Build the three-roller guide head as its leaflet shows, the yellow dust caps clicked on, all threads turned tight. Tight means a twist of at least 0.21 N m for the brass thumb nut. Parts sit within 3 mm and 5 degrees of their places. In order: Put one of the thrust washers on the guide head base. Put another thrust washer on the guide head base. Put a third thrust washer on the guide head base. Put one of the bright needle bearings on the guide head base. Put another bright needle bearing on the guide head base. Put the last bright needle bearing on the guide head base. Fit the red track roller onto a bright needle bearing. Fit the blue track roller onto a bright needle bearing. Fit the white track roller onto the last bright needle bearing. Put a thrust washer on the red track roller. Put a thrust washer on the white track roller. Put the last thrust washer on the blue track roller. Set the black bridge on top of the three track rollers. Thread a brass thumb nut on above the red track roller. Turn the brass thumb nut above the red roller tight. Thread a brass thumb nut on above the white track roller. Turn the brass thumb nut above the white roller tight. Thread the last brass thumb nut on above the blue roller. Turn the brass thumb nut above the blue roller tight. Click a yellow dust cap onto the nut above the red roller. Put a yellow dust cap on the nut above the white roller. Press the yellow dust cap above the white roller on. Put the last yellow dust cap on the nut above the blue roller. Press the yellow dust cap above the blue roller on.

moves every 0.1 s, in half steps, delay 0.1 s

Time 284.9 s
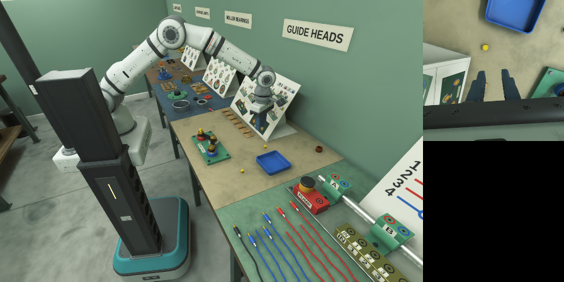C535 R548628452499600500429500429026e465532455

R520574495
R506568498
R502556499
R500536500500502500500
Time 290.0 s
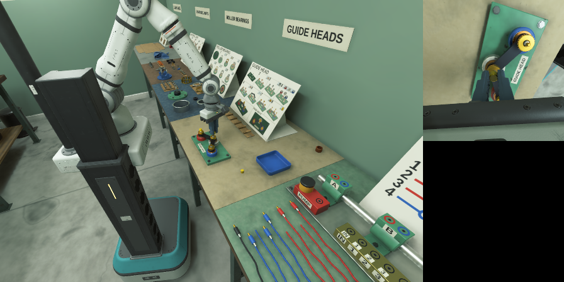C535 R491634457500600500428500431013e436500458

R497518503
R500516500
R500514500
R500516500
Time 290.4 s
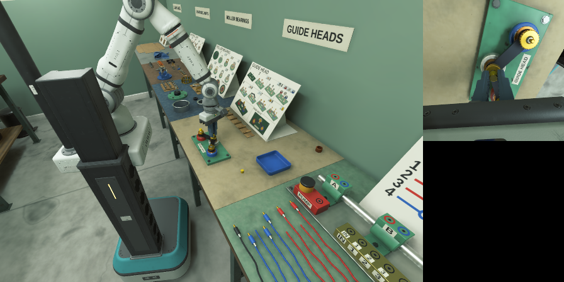C535 R490637457500600500428500431013e438501458

R500520500
hold
hold
hold
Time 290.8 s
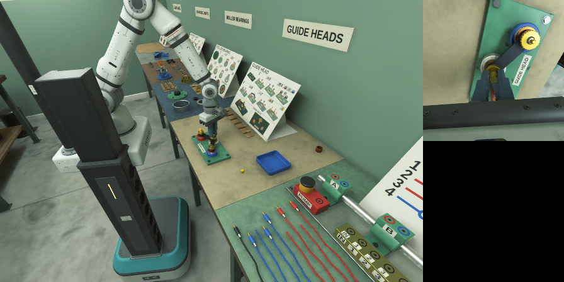C535 R490638457500600500428500431013e438502458

R500508500
R500502500501500502510
R500502500501500502509
hold
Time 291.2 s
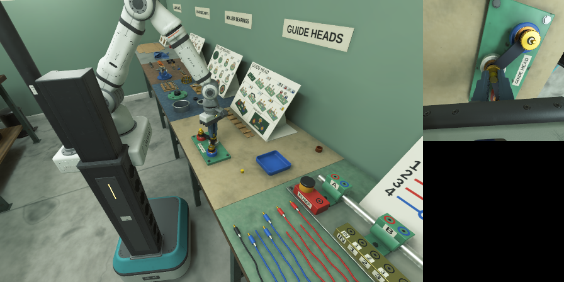C535 R490638457500600500428500431020e439502458

hold
R500498500
R500488500
R500480500
